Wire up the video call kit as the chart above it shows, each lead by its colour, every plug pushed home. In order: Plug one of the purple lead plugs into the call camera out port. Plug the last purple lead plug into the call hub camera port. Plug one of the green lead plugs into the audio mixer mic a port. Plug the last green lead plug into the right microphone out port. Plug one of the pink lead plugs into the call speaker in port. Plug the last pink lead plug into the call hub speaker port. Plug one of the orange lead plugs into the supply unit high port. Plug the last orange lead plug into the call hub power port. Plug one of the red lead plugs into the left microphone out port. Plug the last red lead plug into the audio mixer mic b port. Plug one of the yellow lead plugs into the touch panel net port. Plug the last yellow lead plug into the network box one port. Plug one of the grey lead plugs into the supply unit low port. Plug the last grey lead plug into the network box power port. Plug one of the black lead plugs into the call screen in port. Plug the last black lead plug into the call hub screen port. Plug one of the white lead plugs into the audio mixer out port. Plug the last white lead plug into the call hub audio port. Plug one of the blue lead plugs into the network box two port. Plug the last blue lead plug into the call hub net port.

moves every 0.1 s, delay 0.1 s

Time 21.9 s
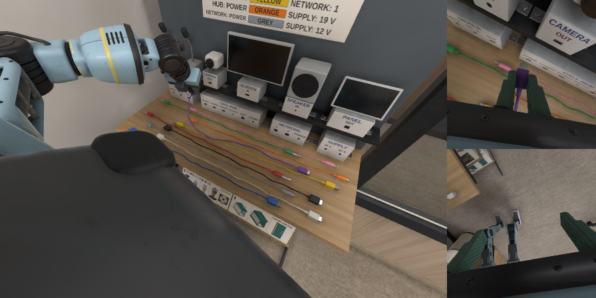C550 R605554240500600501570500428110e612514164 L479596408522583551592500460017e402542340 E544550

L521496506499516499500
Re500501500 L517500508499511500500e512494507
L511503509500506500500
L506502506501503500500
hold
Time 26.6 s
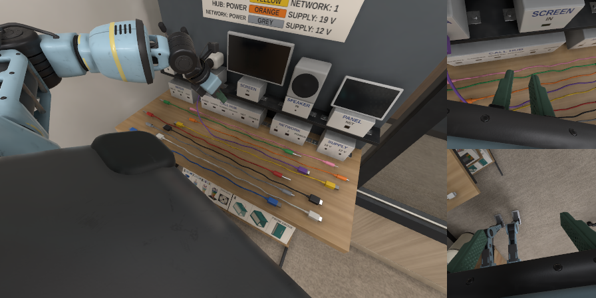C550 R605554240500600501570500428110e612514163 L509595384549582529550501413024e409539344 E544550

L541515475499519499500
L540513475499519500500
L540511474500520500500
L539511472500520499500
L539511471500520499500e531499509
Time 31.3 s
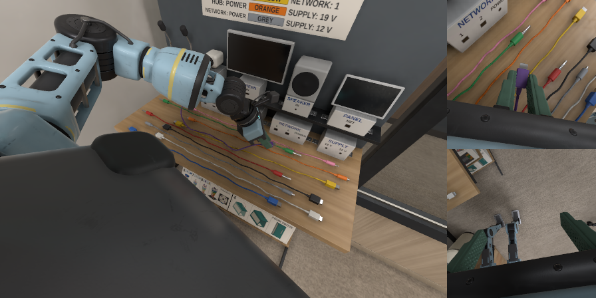C550 R605553240500600501570500428110e611513163 L536609352559581504506501400017e432539351 E544550

L464499518500481501500
L465497518500480500500
L465493518500480500500
L465489518500481500500e472498488
L465484518500481500500
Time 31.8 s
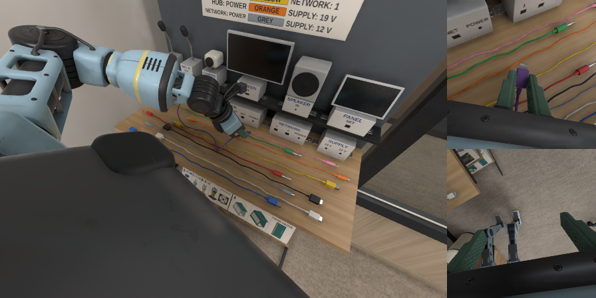C550 R605553240500600501570500428110e612513163 L517607362554581524541500409017e414541346 E544550

L465481518500481500500
L465483518500481501500
L466485518501481500500
L465495518501481500500
L465507519501481500500
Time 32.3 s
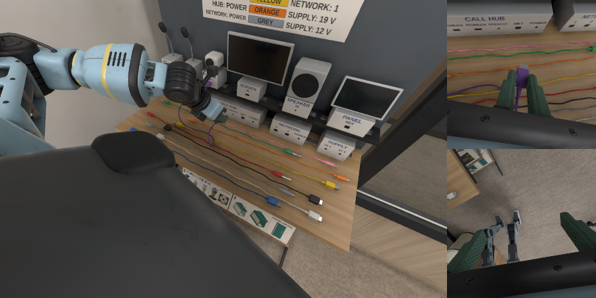C550 R605554240500600501570500428110e612514163 L497600374541580543572501431017e401542339 E544550

L468521523500482500500
L473531529500484500500
L483532538500490500500
L493527545500495500500
L499523547
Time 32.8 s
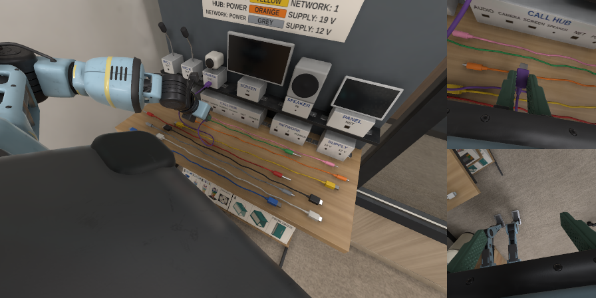C550 R605554240501600501570500428110e612514163 L488613390531580550585500447017e401544339 E544550

L503521544e525498516
L504516532
L503509520
L502505508
hold
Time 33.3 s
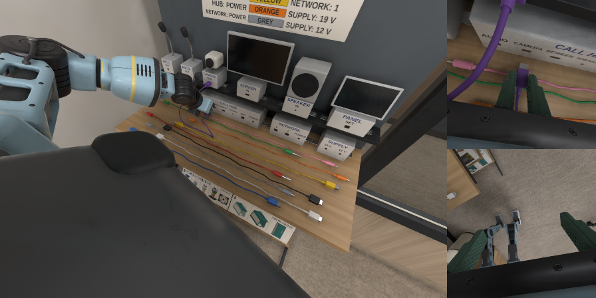C550 R605554240500600501570500428110e612514163 L489621405531580551585500447017e410544345 E544550

hold
L500499500
hold
L501499501
L503498504501500500500
L505497508
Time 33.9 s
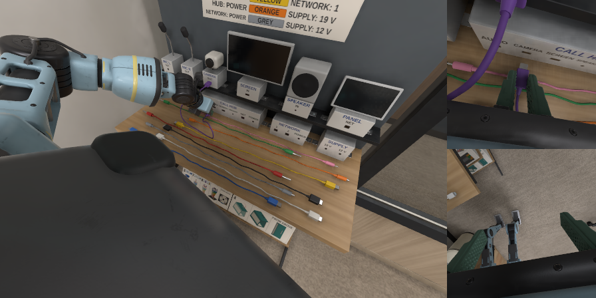C550 R605554240500600501570500428110e612514163 L490620406531580551585501447017e411544345 E544550

L505498508
L504499507
L504500507500500499500
L505500507
L503500505
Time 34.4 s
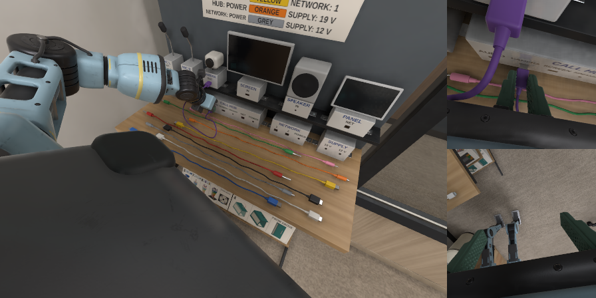C550 R605554240501600501570500428110e612514164 L492620410532580551585500447017e414544346 E544550

hold
L502500503
hold
L502500504
L504500507
L506500509502500499500
L507500512503500499500
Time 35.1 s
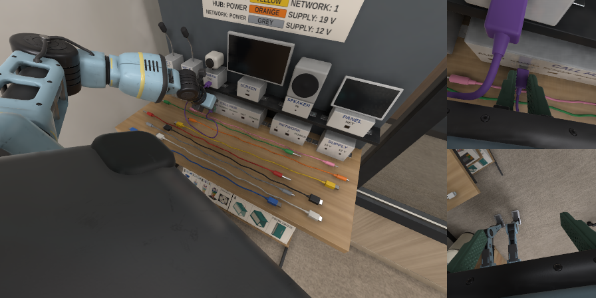C549 R605554240501600501570500428110e612514164 L492620411532580551585500447017e415544347 E544550

L508500512503500499500
L507500511
hold
L507500511503501498500
hold
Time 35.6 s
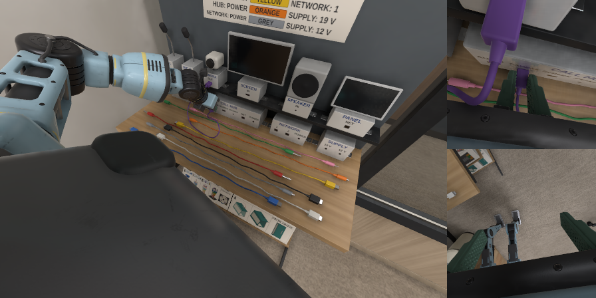C549 R605554240501600501570500428110e612514164 L493620412531580551585501447017e416544348 E544550

L507500511503500498500
hold
hold
L503500505501500499500
L500500499500500500500
L499500498
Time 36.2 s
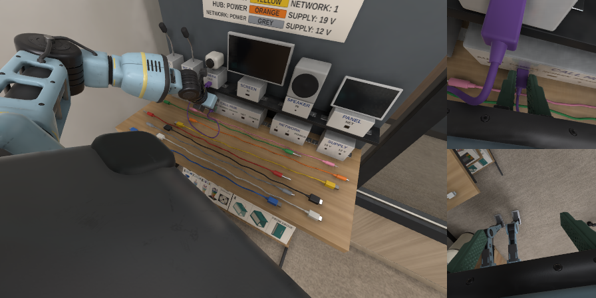C550 R605554240501600501570500428110e612514164 L492620411531580551585501447017e415544347 E544550

L500500498
hold
hold
L500500498499500500510
L500500498499500500507
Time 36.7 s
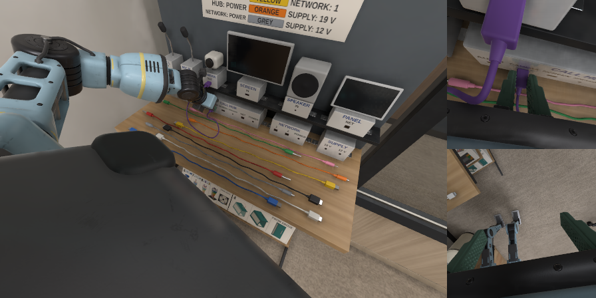C550 R605554240500600501570500428110e612514163 L492620411532579552585501447017e415544346 E544550

hold
hold
L499499499
L497494494501500500500
L494488485
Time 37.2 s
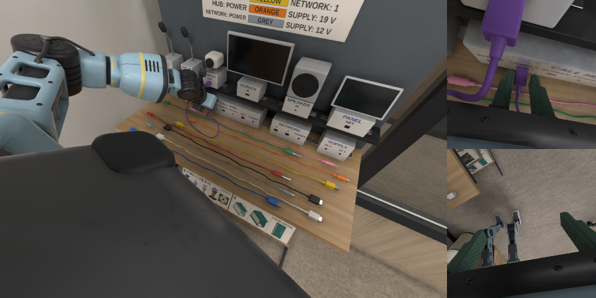C550 R605554240500600501570500428110e612514163 L492619409531580552585501447024e413544346 E544550

L494482469
L494479457500500501500
L494476452500499501500
L493473456500497500500
L487465476500491500500
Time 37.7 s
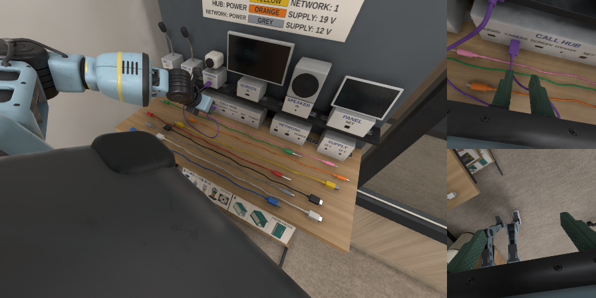C550 R605554240500600501570500428110e612514163 L488607388530579553586501449024e400544339 E544550

L481459497499485500500
L477462512499481500500
L476469520499480501500
L476479523499480501500
L477486523500481500500
